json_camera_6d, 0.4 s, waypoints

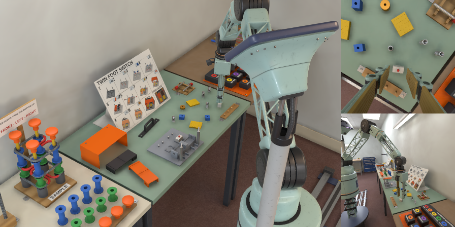R 265 -96 2468, -1 81 59, 17 -58 80, 51. Base. Camera 1443, 1 -81 -59
{"arm": {"position": [0.265, -0.096, 2.468], "rotation": [-0.986, -0.107, 0.131, 0.169, -0.580, 0.797], "gripper": 0.051}, "base": [0.000, 0.000, 0.000]}

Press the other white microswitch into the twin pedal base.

{"arm": {"position": [0.265, -0.069, 2.487], "rotation": [-0.986, -0.107, 0.131, 0.169, -0.579, 0.797], "gripper": 0.051}, "base": [0.000, 0.000, 0.000]}
